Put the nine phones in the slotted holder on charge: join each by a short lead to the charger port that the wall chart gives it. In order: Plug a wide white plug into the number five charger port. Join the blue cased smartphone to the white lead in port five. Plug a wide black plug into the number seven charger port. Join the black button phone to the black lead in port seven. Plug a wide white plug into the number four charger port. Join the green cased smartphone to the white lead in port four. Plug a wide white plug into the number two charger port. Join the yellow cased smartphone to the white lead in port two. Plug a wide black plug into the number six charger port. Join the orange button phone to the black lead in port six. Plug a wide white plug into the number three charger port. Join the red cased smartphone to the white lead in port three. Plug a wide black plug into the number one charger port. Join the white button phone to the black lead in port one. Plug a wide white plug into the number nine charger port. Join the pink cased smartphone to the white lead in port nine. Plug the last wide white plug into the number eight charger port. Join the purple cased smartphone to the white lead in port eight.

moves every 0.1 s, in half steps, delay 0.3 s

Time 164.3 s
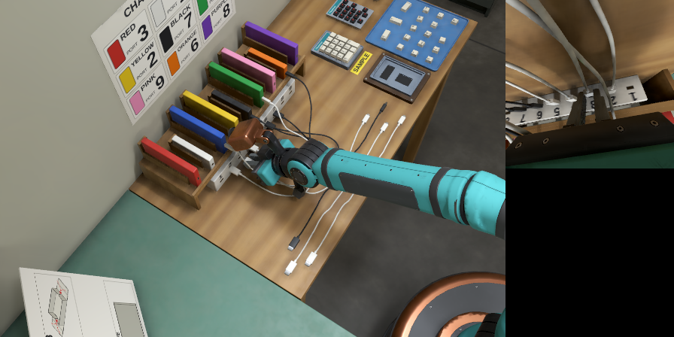C561 R485793415437565543444500417015

R491496506
R491496504
R491496504
R491498506
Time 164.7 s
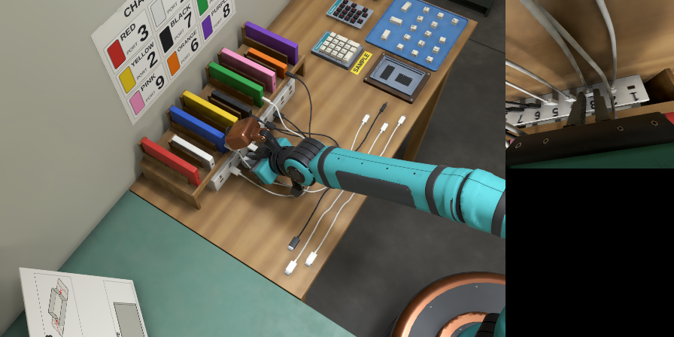C561 R483793416438566542444500417015

R488498508
R488498508
R488498508
hold
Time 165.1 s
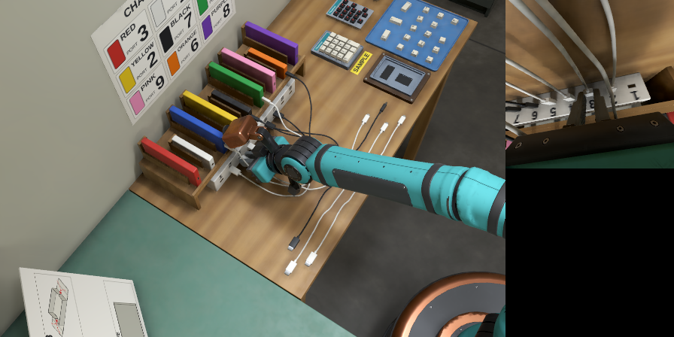C561 R482793417439567542444500417015

hold
R498498502
R502498500
R502498498
hold
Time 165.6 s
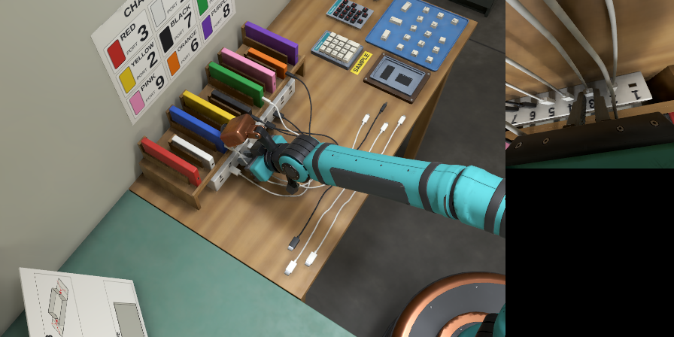C561 R481793418439567542444500417015

hold
R502498498500500500514
R502498498500500500508
hold
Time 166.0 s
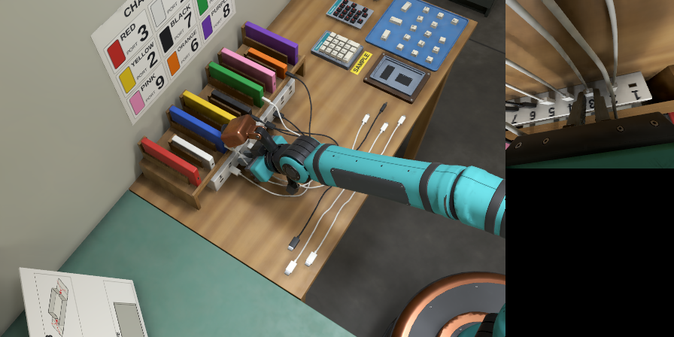C561 R481793418438566542444500417015

hold
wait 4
R519476487502500502500
R538454475
R557424462503502507500
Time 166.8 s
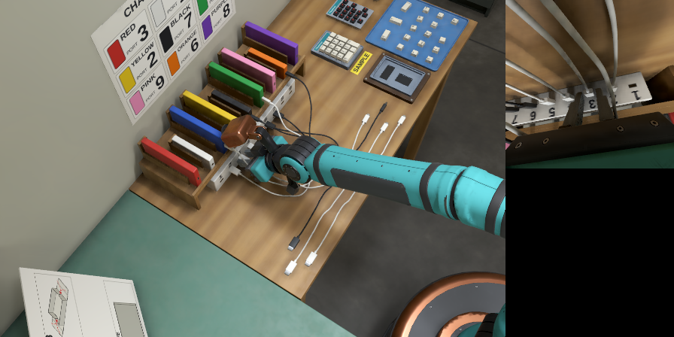C561 R481793418438566542444500417023

R565412462502504509495
R574408476498514508500
R582416496491522504500
R584434517485532501500
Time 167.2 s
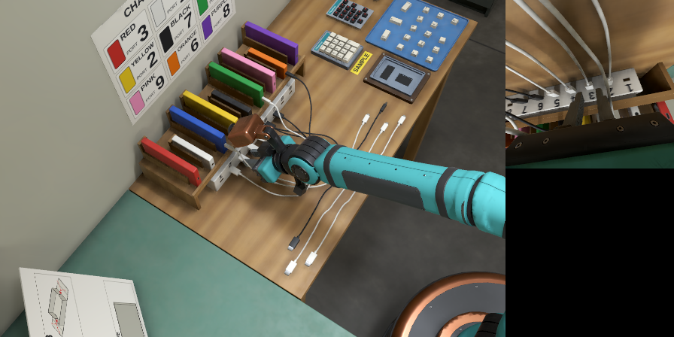C561 R488784413437564543443499418023

R582452531484538499500
R578466540485542495500
R573470541487542495500
R569472541489544496500
